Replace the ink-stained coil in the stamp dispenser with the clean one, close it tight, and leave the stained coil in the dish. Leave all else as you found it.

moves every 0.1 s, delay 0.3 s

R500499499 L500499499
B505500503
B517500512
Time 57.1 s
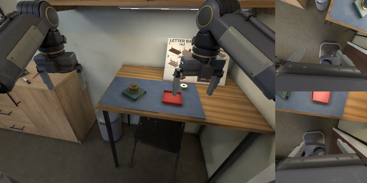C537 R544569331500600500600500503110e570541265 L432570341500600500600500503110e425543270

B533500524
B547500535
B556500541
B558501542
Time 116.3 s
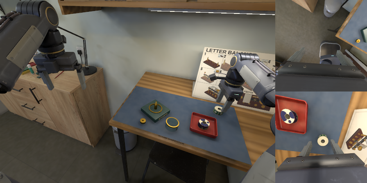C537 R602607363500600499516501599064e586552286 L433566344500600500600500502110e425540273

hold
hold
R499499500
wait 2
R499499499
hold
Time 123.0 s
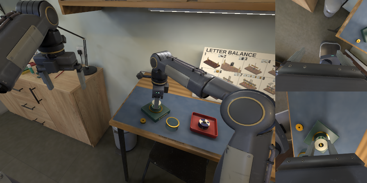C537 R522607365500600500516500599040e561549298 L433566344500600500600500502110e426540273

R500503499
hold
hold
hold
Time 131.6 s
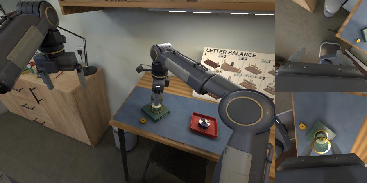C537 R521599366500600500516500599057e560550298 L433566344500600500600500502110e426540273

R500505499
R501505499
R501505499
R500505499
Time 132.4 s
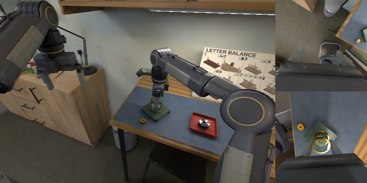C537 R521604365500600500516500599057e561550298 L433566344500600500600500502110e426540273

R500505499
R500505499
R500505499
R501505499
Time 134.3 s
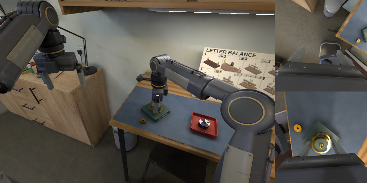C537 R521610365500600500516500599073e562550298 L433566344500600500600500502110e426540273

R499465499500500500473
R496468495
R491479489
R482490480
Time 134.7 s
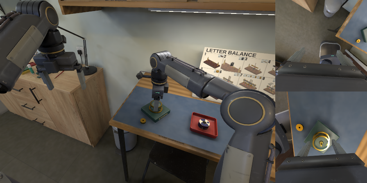C537 R521603365500600500516500599073e561550298 L433566344500600500600500502110e426540273

R475497472
R469505467
R470512468
R478525475
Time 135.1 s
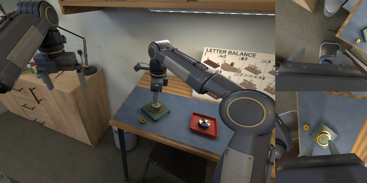C537 R518595362500600500517500599046e559548296 L433566344500600500600500502110e426540273

R487534484
R494530492
R498519497
R500509499
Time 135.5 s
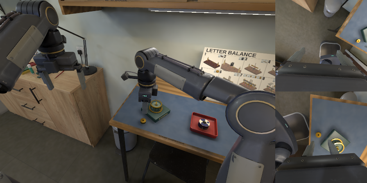C537 R506601350501600500516500599046e558545291 L433566344500600500600500502110e426540273

hold
hold
hold
R501502499
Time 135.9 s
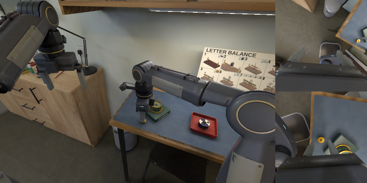C537 R505610348500600500516500599046e559545292 L433566344500600500600500502110e426540273

R501507498
R501512498
R501514499
R501514500
R501511500
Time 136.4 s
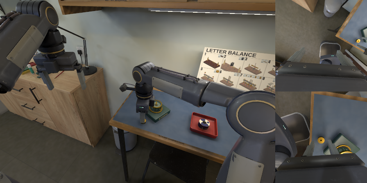C537 R505611348500600500516500599046e559545292 L433566344500600500600500502110e426540273

R500507499
R500504499
hold
hold
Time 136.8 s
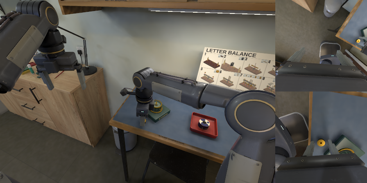C537 R505617348500600500516500599046e559546293 L433566344500600500600500502110e426540273

R500499499500500500473
hold
hold
R501500499
hold
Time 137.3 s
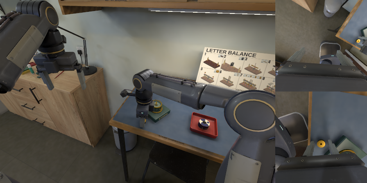C537 R505618348500600500516500599046e559546293 L433566344500600500600500502110e426540273

hold
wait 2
R501495499
R501488499
R500476499
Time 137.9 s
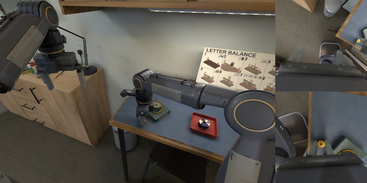C537 R505618348500600500516500599025e559546293 L433566344500600500600500502110e426540273

R500468500
R504463504
R509464509
R518472518
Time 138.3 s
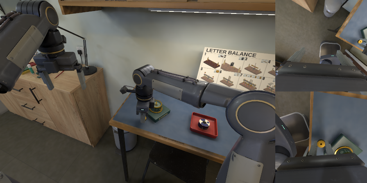C537 R505612348500600500516500599025e559545292 L433566344500600500600500502110e426540273

R526483526
R531492531
R531497531
R523500523
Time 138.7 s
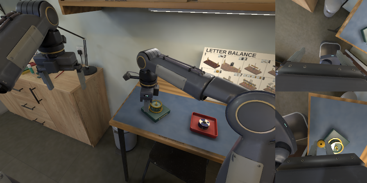C537 R510599353500600500516500599025e559545292 L433566344500600500600500502110e426540273

R515500514
R507499506
hold
hold
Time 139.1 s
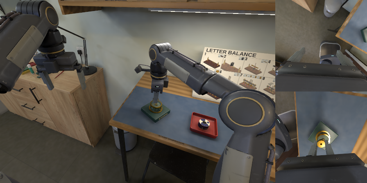C537 R521598365500600499516501599025e559549298 L433566344500600500600500502110e426540273

hold
R499500499
R499502499
R499504499
R500505499
R501504499
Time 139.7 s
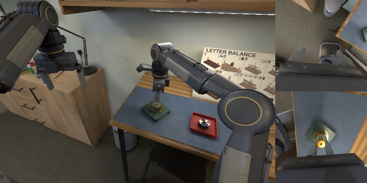C537 R522598366500600500516500599025e560549298 L433566344500600500600500502110e426540273

R501504499
R500504499
R500504499
R500504499
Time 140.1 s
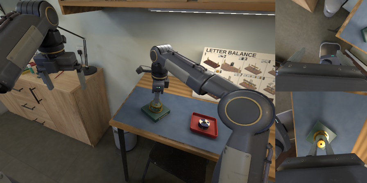C537 R521600366501600500516500599025e560549298 L433566344500600500600500502110e426540273

R500504499
R500503499
hold
hold
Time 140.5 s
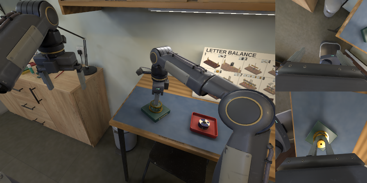C537 R521602366501600500516500599025e560549298 L433566344500600500600500502110e426540273

R500501499500512500500
R500500499500526500500
R500500499501542500500
R500500499501552500500e496498498
R500500499500558500500
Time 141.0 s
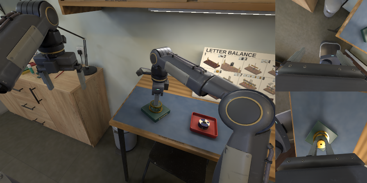C537 R521603366501600500527500596025e560549298 L433566344500600500600500502110e426540273

R500500499500559500500
R500500499500559500500
R500500499500560500500
R499500499500560500500
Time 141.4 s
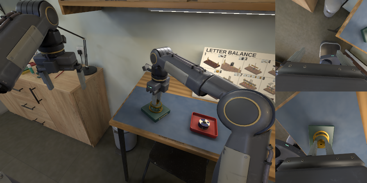C537 R521603366500600500578500563025e558548297 L433566344500600500600500502110e426540273

R499500499500560500500
R499500499500559500500
R499500499500559500500
R499500499500559500500
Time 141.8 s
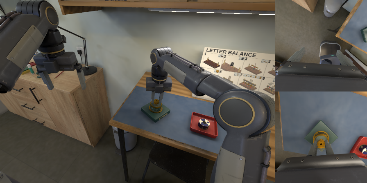C537 R522603366500600499599500484025e555547295 L433566344500600500600500502110e426540273

R499500499500560500500
R499500499500559500500
R499500499500560500500
R499500499500559500500
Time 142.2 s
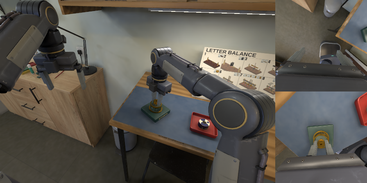C537 R522603366500600500554500416025e551545293 L433566344500600500600500502110e426540273

R499500499500558500500
R499500500500548500500
R499500500500536500513
R499500500500519500500
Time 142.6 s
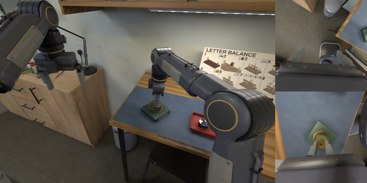C537 R522603366500600500474500404025e547544291 L433566344500600500600500502110e426540273

hold
R500500499500501500500
R501499499500498500500
R501499499500487500500
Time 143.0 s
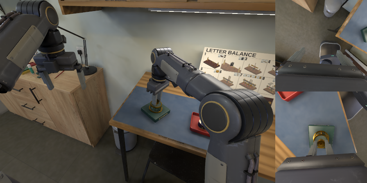C537 R521603366500600500429500430032e544544291 L433566344500600500600500502110e426540273

R501499499500473500500
R500499499501458500500
R500499499501447500500
R501499499500442500500
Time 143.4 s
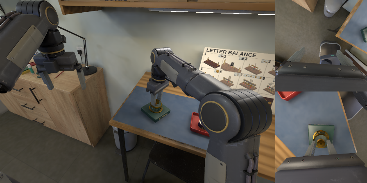C537 R521603366500600500433500426038e545544291 L433566344500600500600500502110e426540273

R501499499500440500500
R501499499500441500500
R500499499500441500500e512504506
R501500499500440500500
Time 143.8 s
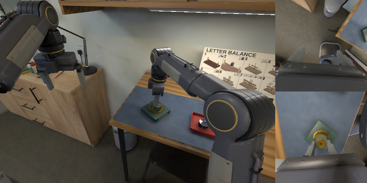C537 R521603366500600500495500400038e548544292 L433566344500600500600500502110e426540273

R501500499500441500500
R500499499500442500500
R500499499500441500500
R500499499500440500500
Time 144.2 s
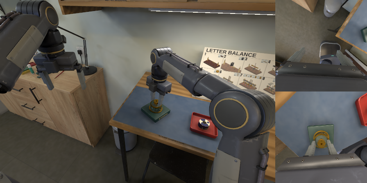C537 R521603366500600500571500430038e553546294 L433566344500600500600500502110e426540273

R501500499500441500500
R500500499500441500500
R500500499500440500500
R500499499500442500500
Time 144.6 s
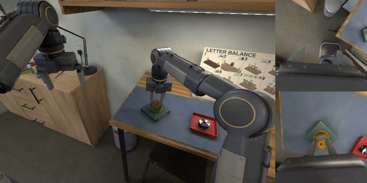C537 R521603366500600500600500506038e556547295 L433566344500600500600500502110e426540273

R501499499500440500500
R501499499501440500500
R500499499501441500500
R500499499500441500500
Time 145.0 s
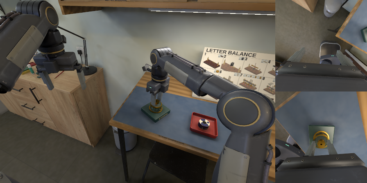C537 R521603366500600499554500584038e560549297 L433566344500600500600500502110e426540273

R500500499500441500500
R500500499500441500500
R501499499500440500500e509508508
R501499499500441500500
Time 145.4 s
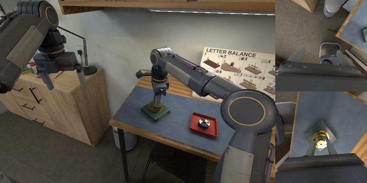C537 R521603366500600500484500599038e562550299 L433566344500600500600500502110e426540273

R500500499500442500500
R500500499500450500500
R500500499500463500500
R500499499500479500500
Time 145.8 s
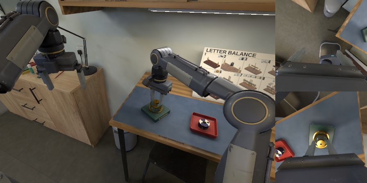C537 R522603366500600500417500555038e565553301 L433566344500600500600500502110e426540273

R500499499500492500500
hold
R500499499501500500481
hold
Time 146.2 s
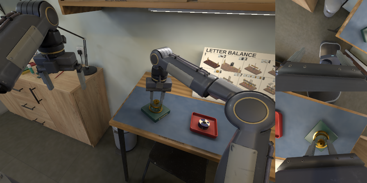C537 R521603365500600500400500503038e567555303 L433566344500600500600500502110e426540273

hold
hold
hold
hold
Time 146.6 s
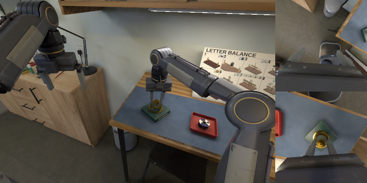C537 R521603365500600501400500501038e567554302 L433566344500600500600500502110e426540273

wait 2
R500500499500513501500
R500500499500528501500
R500500499500544500500
R500500499500553500500
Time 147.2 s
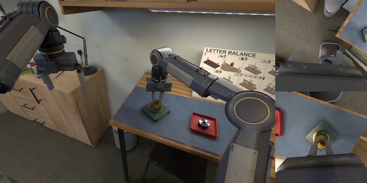C537 R521603366500600501400500502025e567554302 L433566344500600500600500502110e426540273

R500500499500558500500
R500500499500559500500
R500500499500559500500
R500500499500561500500
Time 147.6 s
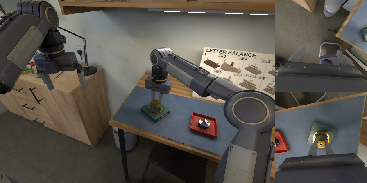C537 R521603366500600500415500553025e565553301 L433566344500600500600500502110e426540273

R500500499500559500500
R500500499500559500500e495498498
R500500499500560500500
R500500499500560500500
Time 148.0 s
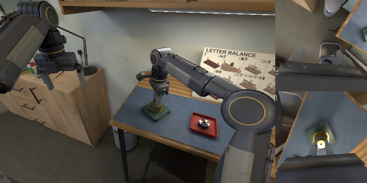C537 R522603366501600500483500599025e562550299 L433566344500600500600500502110e426540273

R500500499500560500500
R500500499500560500500
R500500499500559500500
R500500499500559500500
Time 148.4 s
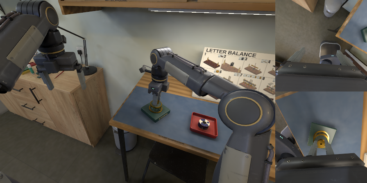C537 R522603365500600500561500579025e559549297 L433566344500600500600500502110e426540273

R500500499500560500500
R500500499500559500500
R500500499500560500500
R500500499500559500500
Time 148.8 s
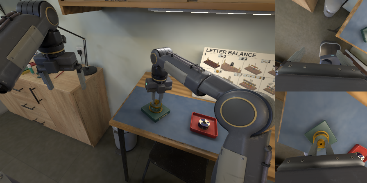C537 R522603365500600499600500507025e556547295 L433566344500600500600500502110e426540273

R500500499500559500500
R500500499500560500500
R500500499500558500500
R500500499500558500500
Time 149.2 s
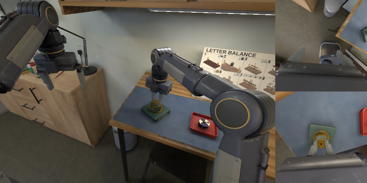C537 R522603366500600500564500423025e551545293 L433566344500600500600500502110e426540273

R500500499500559500500
R500500499500557500500
R500500499500551500500
R500500499500539500513
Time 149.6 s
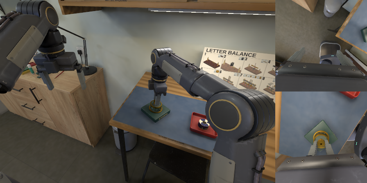C537 R522603366500600500497500400025e548544292 L433566344500600500600500502110e426540273

R500500499500522500500
R500500499500508500500
hold
hold
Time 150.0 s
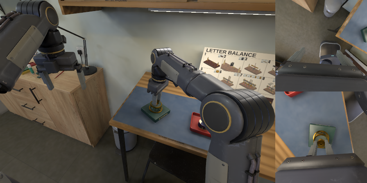C537 R522603366500600500433500426025e545543290 L433566344500600500600500502110e426540273

hold
R501499499500498500500
R501499499500487500500
R501499499500473500500
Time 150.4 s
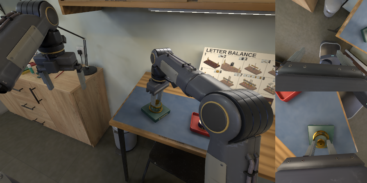C537 R521603365500600500428500431038e544543290 L433566344500600500600500502110e426540273

R500499499500457500500e511503505
R500499499500446500500
R501499499500442500500
R501499499500441500500
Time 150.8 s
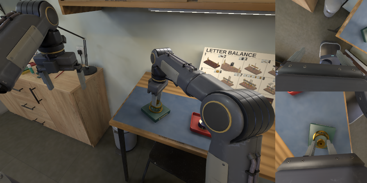C537 R521603365500600500448500415038e545544290 L433566344500600500600500502110e426540273

R500500499500440500500
R500500500500441500500
R500500499500440500500
R500499499500441500500
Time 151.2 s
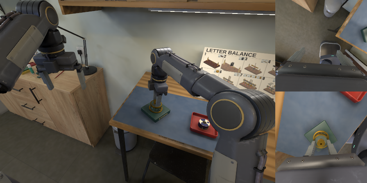C537 R522603365500600500526500403038e550545292 L433566344500600500600500502110e426540273

R501499499500441500500
R501499499500441500500
R500500499500442500500
R500500499500440500500
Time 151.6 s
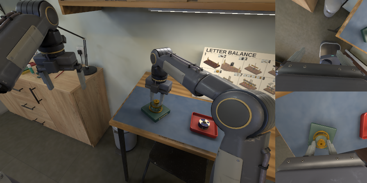C537 R521603366500600500590500455038e553546294 L433566344500600500600500502110e426540273

R500500499500440500500
R500499499500441500500
R500499499500441500500
R500499499500440500500
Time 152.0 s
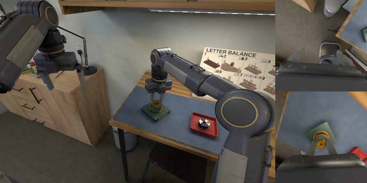C537 R521603366500600500593500536038e557547295 L433566344500600500600500502110e426540273

R501499499500441500500
R501499499500441500500
R501499499501440500500
R500500499501440500500e509507507
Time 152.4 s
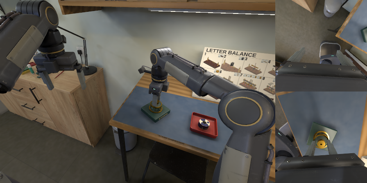C537 R521603365500600500526500596038e560549298 L433566344500600500600500502110e426540273

R500500499500441500500
R500500499500442500500
R500499499500441500500
R500499499500442500500
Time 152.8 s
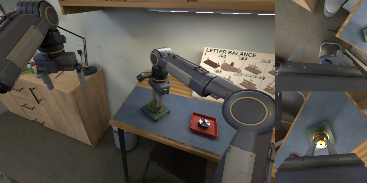C537 R521603365500600500454500589038e563551299 L433566344500600500600500502110e426540273

R500499499500450500500
R501500499500462500500
R500500499500479500500
hold
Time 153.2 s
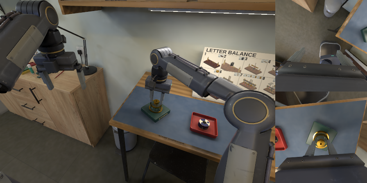C537 R521603366500600500404500528038e566553302 L433566344500600500600500502110e426540273

hold
R501499499501500500481
hold
hold
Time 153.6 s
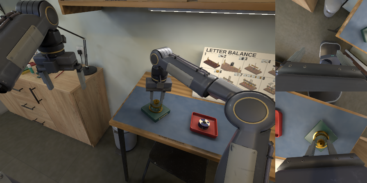C537 R521603365500600500400500502038e567555302 L433566344500600500600500502110e426540273

hold
hold
hold
hold
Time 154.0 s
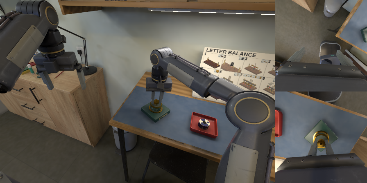C537 R522603366500600501400500502026e567554302 L433566344500600500600500502110e426540273

hold
R500499499500513500500
R500499499500528500500
R500499499500543500500
R500500499500553500500
R500500499500558500500
